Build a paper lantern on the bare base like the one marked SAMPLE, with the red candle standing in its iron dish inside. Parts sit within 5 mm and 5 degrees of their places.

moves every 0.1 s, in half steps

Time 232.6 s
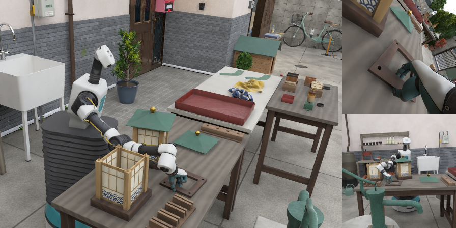C524 R531749586512599493553500585030t515524624i523569625m506569625r491541558l479541553e453708617

R496496504
hold
Rr500502499
hold
Ri499486496r500497502
Rr500497502
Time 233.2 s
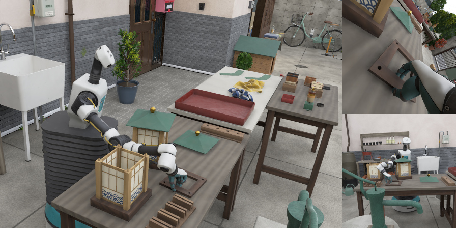C524 R531749587512599493553500585030t515524624i523569625m506569625r490541557l478542551e453708617

Rr500497502
Rr500498502
Rr500498501
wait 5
R496482504
R496466502
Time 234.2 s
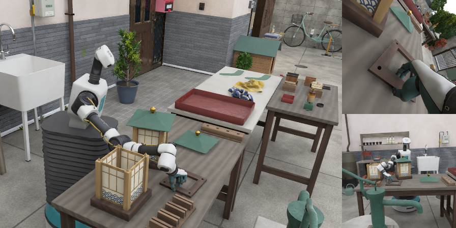C524 R531749587512599493553500585030t515524624i524569625m506569625r490538558l478542551e453708617

R496446502
R494432501500502500500
R492416499500504500500
R491404493500504500500
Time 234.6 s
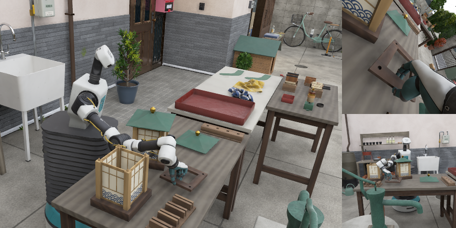C524 R530736586512599492554500584030t515524624i524569625m506569625r490538558l478542551e454705615

R486390485498508500500
R482378478498512500500
R477374470498514498500
R474370462498518498500
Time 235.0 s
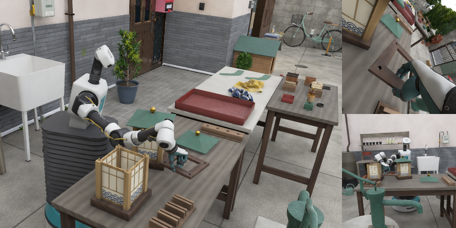C524 R528713581511599490560502580030t515524624i524569625m506569625r490538558l478542551e455694613

R467374455500524500500
R463378449502526498500
R454384444504530498500
R448388441504534498500
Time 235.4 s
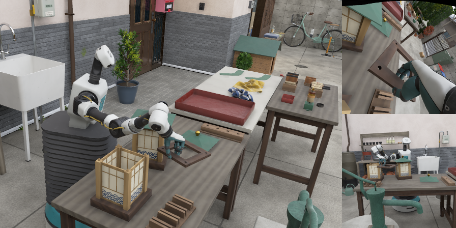C524 R521689570510599489573501568030t515524624i524569625m506569625r490538558l478542551e455677610

R437398436504538500500
R431408432504544500500
R425430429502550500500
R418448426498556500500
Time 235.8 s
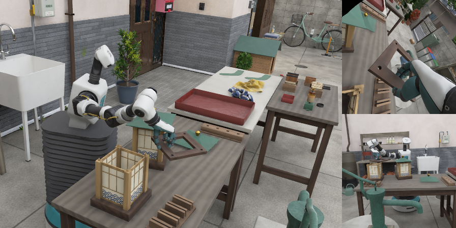C524 R507671555506599489591499543030t515524624i524569625m506570625r490538558l478542551e449662606

R410470424496556500500
R402484425496554500500
R394496428498548500500
R391500434502544498500
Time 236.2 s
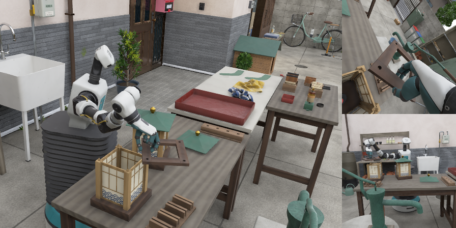C524 R488668539501599486600500506030t514524624i524569625m506570625r490538558l478542551e440669598

R395508450502546498500
R409510471500548498500
R434506499498544500500
R454498519498538500500
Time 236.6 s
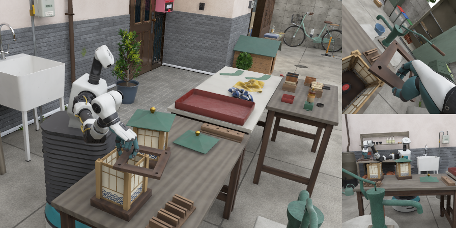C524 R470670531497599486596499473030t515524624i524569625m506569625r490538558l478542551e425681589

R469494531500530500500
R475492531500524500500
R480490524502516500500
R486490519502512500500
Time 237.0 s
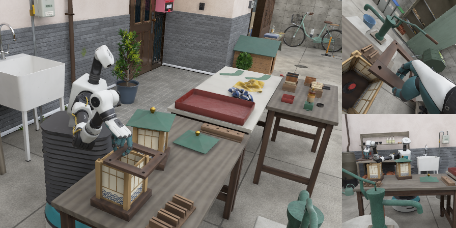C524 R464670536494599487590500457030t514524624i524569625m506570625r490538558l478542551e415686586

hold
R497496506
hold
hold
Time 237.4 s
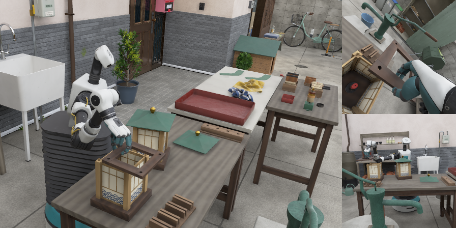C524 R464670537493599488589501454030t514524624i524569625m506570625r490538558l478542551e413686586

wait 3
R498494502
hold
R498494502
hold
